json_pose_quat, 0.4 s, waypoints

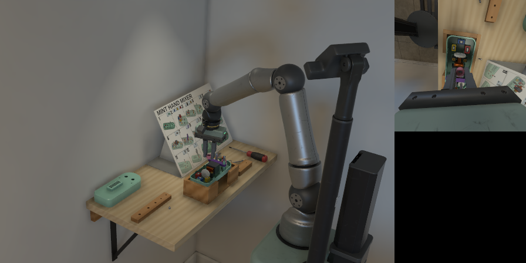R 476 -95 158, 0 0 -100, 98 21 0, 20. Base. Camera -376 1331 1080, 48 -75 -44, -83 -55 4
{"arm": {"position": [0.476, -0.095, 0.158], "rotation": [0.001, -0.629, -0.777, -0.002], "gripper": 0.020}, "base": [0.000, 0.000, 0.000]}

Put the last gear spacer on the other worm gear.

{"arm": {"position": [0.488, -0.173, 0.151], "rotation": [-0.001, -0.703, -0.711, -0.001], "gripper": 0.000}}
